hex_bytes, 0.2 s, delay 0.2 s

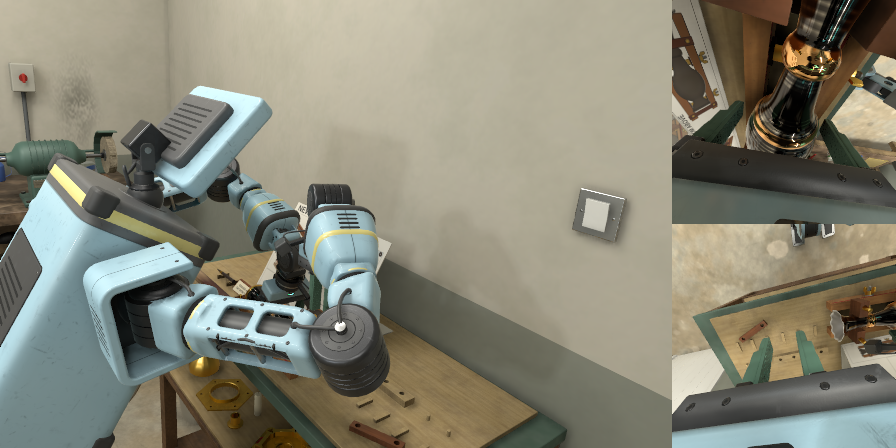R 4 451 884, 0 100 0, -60 0 80, 32. L -106 628 1166, -21 93 30, -83 -1 -56, 103. Base. Camera 1487, 2 30 95, 100 -7 0

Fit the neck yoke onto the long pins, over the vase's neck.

7D77B186B7FF8008B9AB37FD8107168008008000EB800800800
